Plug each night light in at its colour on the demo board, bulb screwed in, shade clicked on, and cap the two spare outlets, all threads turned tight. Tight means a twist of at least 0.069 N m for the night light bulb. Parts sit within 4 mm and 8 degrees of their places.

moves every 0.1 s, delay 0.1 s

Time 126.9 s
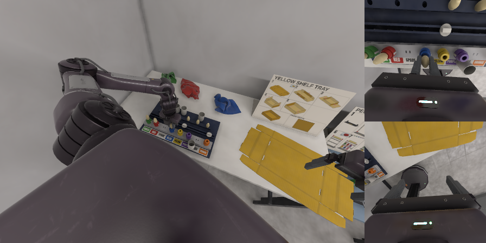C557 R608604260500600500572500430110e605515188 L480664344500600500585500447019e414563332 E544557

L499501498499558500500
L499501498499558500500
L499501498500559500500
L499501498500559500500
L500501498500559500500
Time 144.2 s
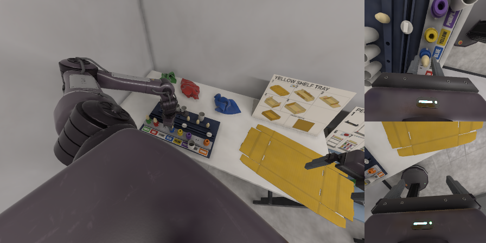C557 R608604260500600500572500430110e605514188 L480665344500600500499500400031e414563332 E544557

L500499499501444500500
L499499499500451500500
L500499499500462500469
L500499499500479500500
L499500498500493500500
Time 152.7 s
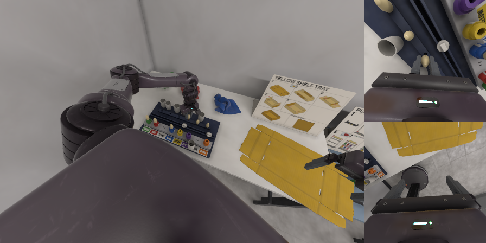C557 R608604260500600500572500430110e605514187 L507670367500600500415500448020e442575341 E544557

L489476478499450500500e484486500
L485481469499450500500e481490497
L481488462500450500500e478493494
L480494458500449500500
L482498461499448500500
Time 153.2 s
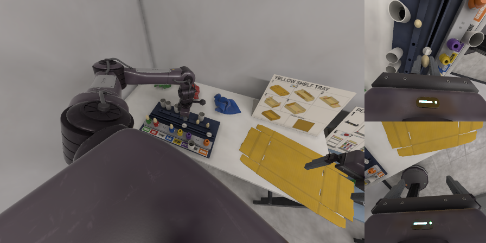C557 R608604260500600500572500430110e605514187 L499658351500600501504501400019e428568339 E544557

L485501468499448500500
L489505478499449500500
L494508486500453500500
L497508493500464500500
L499506497500477500500
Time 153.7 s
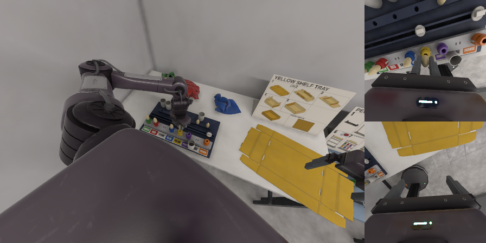C557 R608604260500600500572500430110e605514188 L493660338500600500582500443019e423569336 E544557

L499502499500489500500
L499500499
hold
hold
L500501499
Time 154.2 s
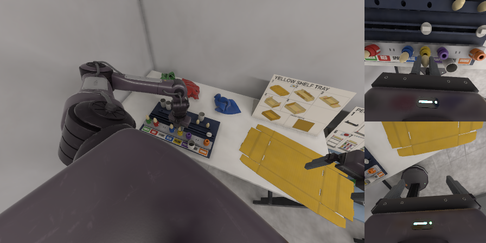C557 R608604260500600500572500430110e605514188 L493661338500600500590500456019e423569336 E544557

L500503499
L500504499
L500504499
hold
L499501499500504500500
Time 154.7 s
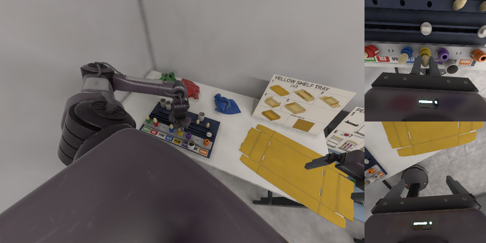C557 R608604260500600500572500430110e605514188 L493663338500600500590500456019e424570336 E544557

L499501498500524500500
L499501498500546500500
L499501499500556500500
L499501499499558500500e504496503
L500501499499559500500
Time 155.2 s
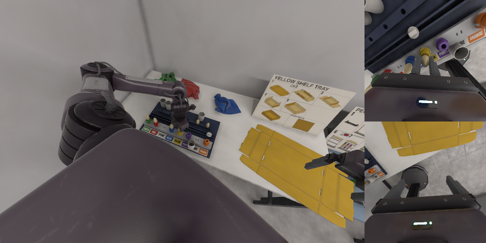C557 R608604260500600500572500430110e605515188 L493664339500600500531500405019e424569337 E544557

L500501499500559500500
L499501499500558500500
L499501499500558500500
L499501499500558500500
L500501499500558500500
